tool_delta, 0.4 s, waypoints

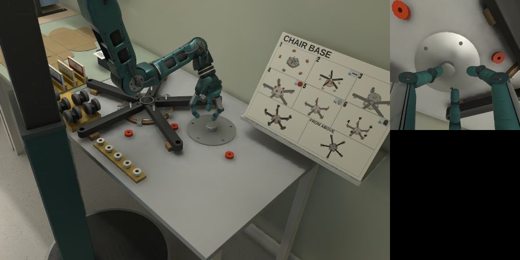R 72 779 1104, -1 100 0, -73 -1 69, 52, tips 0 -35 153, 30 17 153, -29 17 152. Base. Camera 1640, 2 61 79, 100 -4 0

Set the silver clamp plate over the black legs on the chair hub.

R482486525501499502501t500500501i500500499m500500500
